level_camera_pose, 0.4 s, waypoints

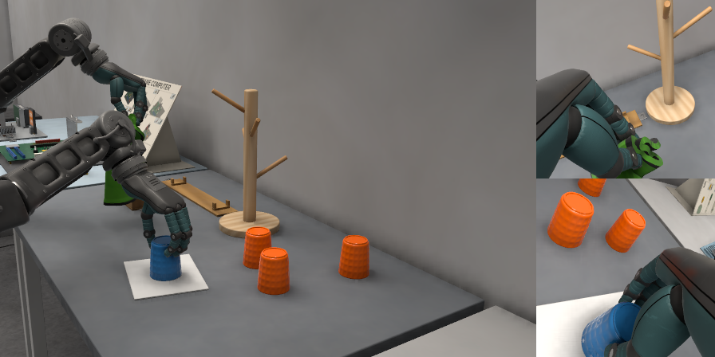R -179 399 959, 1 100 0, 91 0 -42, 42, tips 15 18 124, 21 75 126, 3 76 126, -12 69 121. L -293 220 1231, 18 94 -29, -85 0 -53, 2, tips 16 -33 125, 22 -51 126, 4 -49 126, -12 -47 122. Base. Camera 1262, 1 27 96, 100 -2 0
R455600490501600500591500458042t500500500i500500500m500500500r500500500 L427555558518594471415500447002t500500500i500500500m500500500r500500500 B500500500

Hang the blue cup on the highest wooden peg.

R455597490501600500591500459028t502526494i499484497m501489498 L427555558518594471415501448000t505454475i495529484m501516491
